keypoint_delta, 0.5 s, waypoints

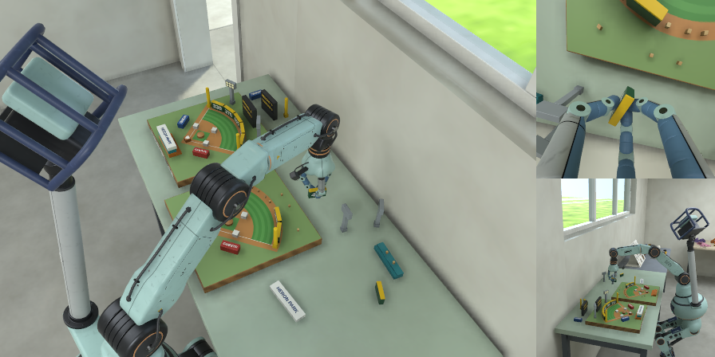R 132 1064 928, 2 100 -5, -18 5 98, 8, tips 0 -18 147, 7 6 145, -8 6 145. Base. Camera 1154, -1 74 68, 100 1 0

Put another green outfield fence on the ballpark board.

R427500495469499512503499488t500510495i494495496m506496496 B500500500
